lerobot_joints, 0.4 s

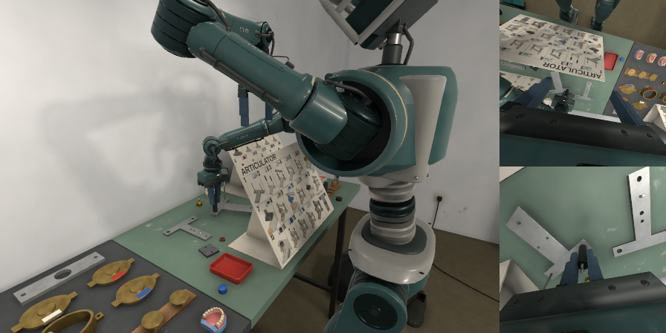R joints 78 -4 -102 43 -90 74 -123, 560 9 64, 0 0 -100, 16 99 0, 16. L joints 125 28 -94 112 -56 91 -97, 335 61 391, -1 0 -100, 0 100 0, 110. Torso joints 489. Base. Camera -85 700 510, 54 -78 -32, -82 -57 -1
{"right_j1.pos": 78.0, "right_j2.pos": -3.8, "right_j3.pos": -102.0, "right_j4.pos": 42.5, "right_j5.pos": -90.3, "right_j6.pos": 73.8, "right_j7.pos": -123.5, "right_grip.pos": 15, "left_j1.pos": 125.2, "left_j2.pos": 27.9, "left_j3.pos": -94.1, "left_j4.pos": 111.7, "left_j5.pos": -56.1, "left_j6.pos": 90.5, "left_j7.pos": -97.1, "left_grip.pos": 100, "t1.pos": 489.1, "forward.pos": 0.0, "left.pos": 0.0, "turn_left.pos": 0.0}

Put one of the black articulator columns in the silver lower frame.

{"right_j1.pos": 77.8, "right_j2.pos": -3.9, "right_j3.pos": -102.1, "right_j4.pos": 42.3, "right_j5.pos": -90.4, "right_j6.pos": 73.5, "right_j7.pos": -123.5, "right_grip.pos": 25, "left_j1.pos": 125.2, "left_j2.pos": 27.9, "left_j3.pos": -94.1, "left_j4.pos": 111.7, "left_j5.pos": -56.1, "left_j6.pos": 90.5, "left_j7.pos": -97.2, "left_grip.pos": 100, "t1.pos": 489.0, "forward.pos": 0.0, "left.pos": 0.0, "turn_left.pos": 0.0}
